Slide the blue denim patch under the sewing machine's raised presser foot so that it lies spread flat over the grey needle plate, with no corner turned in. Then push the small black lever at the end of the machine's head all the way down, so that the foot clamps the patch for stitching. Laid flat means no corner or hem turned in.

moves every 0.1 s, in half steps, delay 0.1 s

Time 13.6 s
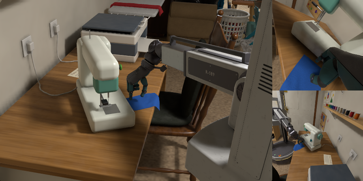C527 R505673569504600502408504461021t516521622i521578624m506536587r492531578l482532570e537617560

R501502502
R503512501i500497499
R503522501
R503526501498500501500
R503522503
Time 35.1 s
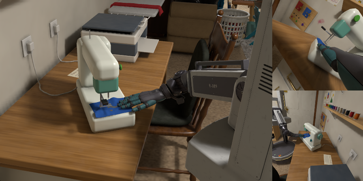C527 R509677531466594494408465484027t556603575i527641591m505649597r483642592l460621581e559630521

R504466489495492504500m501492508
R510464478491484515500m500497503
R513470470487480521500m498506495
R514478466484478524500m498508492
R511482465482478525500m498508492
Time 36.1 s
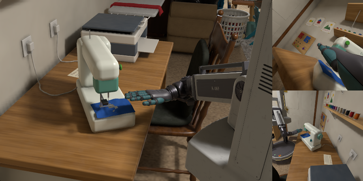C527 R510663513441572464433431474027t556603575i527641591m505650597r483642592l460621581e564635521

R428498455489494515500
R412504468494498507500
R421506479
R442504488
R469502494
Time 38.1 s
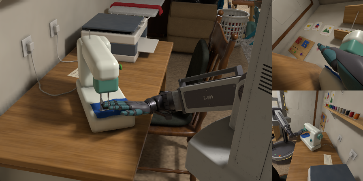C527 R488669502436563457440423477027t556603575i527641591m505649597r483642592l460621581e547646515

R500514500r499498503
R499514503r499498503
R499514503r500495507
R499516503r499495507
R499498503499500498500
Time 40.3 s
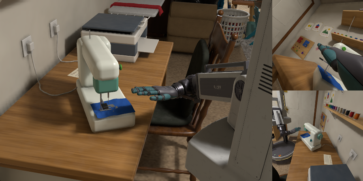C527 R518657514441571462433430474027t556603575i527641591m505649597r482641594l460621581e570631521

hold
R499500503r500500499
Rr500499500
R501500502
hold
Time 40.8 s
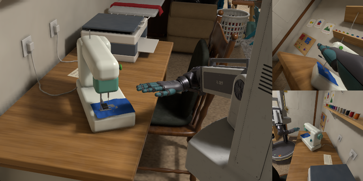C527 R522656517445576465429435472027t556603575i527641591m505649597r482642592l460621581e573627524

R502500510500502500500
R507494527503508497500r500500501
R515488546504512494500
R522484562506516493500
R527482573508520492500r500500499
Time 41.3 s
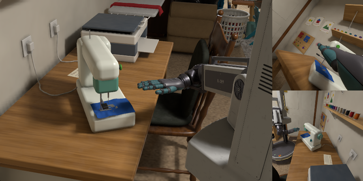C527 R524654524445578469426438475027t556603575i527641591m505649597r482641593l460621581e576624528

R531480578509520490500r500500499
R534480575511520489500
R538480573512520488500
R537482567511518491500r500500501
R529486553508512492500
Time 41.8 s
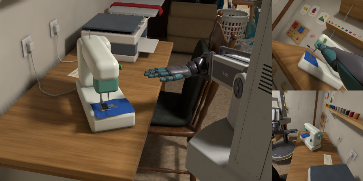C527 R532649542448584485417446483027t556603575i527641591m505649597r482641592l460621581e583617534

R518492536507508495500
R508496518r500500499
R502498506502502499500r500500499
hold
hold
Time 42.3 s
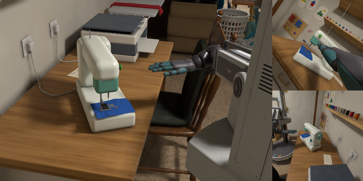C527 R537647551450587492415450486027t556603575i527641591m505649597r482641592l460621581e586613538

Rr500500501
hold
hold
hold
Rr500500499
hold
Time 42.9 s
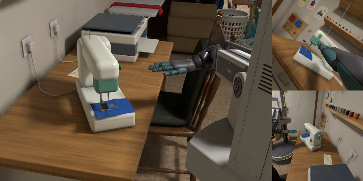C527 R537647551450587492415450486027t556603575i527641591m505649597r482641593l460621581e586613538

hold
hold
Rr500500501
hold
Rr500500501
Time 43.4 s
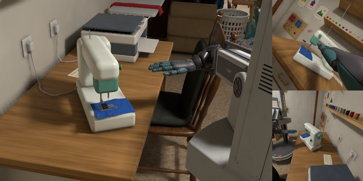C527 R537647551450587492415450486027t556603575i527641591m505649597r482641593l460621581e586613538

hold
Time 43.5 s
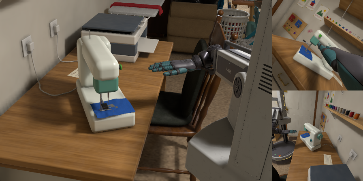C527 R537647551450587492415450486027t556603575i527641591m505649597r482641593l460621581e586613538

Rr500500499
Rr500501499
Rr500500499
done
